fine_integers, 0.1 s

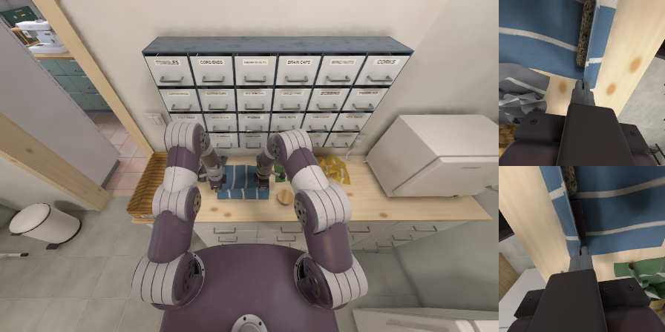R 476 -68 66, -1 0 -100, 100 0 -1, 2. L 469 158 62, -2 0 -100, -100 0 2, 2. Base. Head 0 52. Camera 19 1 830, 62 0 -78, 0 -100 0
47587,-6771,6587,-22191,-22109,162,190,46887,15825,6197,22112,-22176,-257,186,0,0,0,-5,8990

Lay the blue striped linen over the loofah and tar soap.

49051,-6730,5405,-22223,-22145,110,0,48253,15844,5153,22142,-22196,-223,209,1,3,1,16,8990
